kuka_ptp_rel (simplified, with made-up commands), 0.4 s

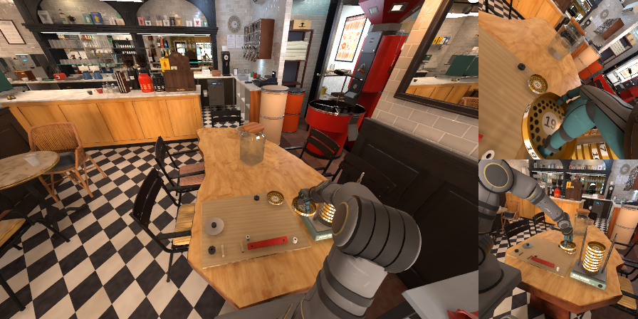R joints 56 18 20 111 29 20 -51, 461 -242 203, 1 -1 -100, 98 -21 1, 52, tips 5 -7 103, 15 78 105, 5 37 62. Torso joints 556. Base. Camera 26 140 788, 81 -17 -56, -20 -98 0

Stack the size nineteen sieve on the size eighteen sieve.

PTP_REL {A1 9.83, A2 -8.33, A3 -2.90, A4 -1.66, A5 5.98, A6 15.94, A7 -11.55}
GRIP(80.6)
